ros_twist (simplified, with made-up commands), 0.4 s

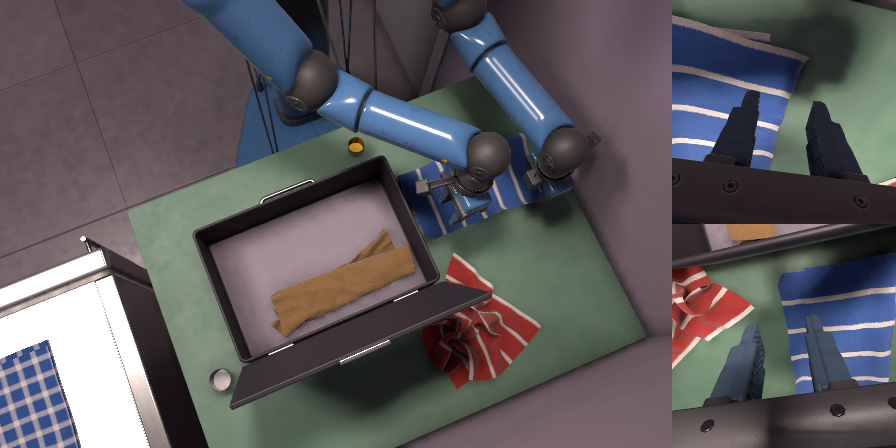R 476 115 154, 10 -13 -99, -99 -2 -10, 37. L 488 320 93, 4 11 -99, 100 2 4, 42. Base. Camera 674 -210 1339, -21 8 -97, 37 93 0

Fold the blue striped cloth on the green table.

right_twist: {linear: {x: 0.008, y: 0.027, z: -0.108}, angular: {x: 0.00, y: 0.13, z: 0.00}}
right_gripper: {position: 0.041}
left_twist: {linear: {x: 0.000, y: 0.000, z: 0.000}, angular: {x: 0.00, y: 0.00, z: 0.00}}
left_gripper: {position: 0.039}
cmd_vel: {linear: {x: 0.000, y: 0.000}, angular: {z: 0.000}}
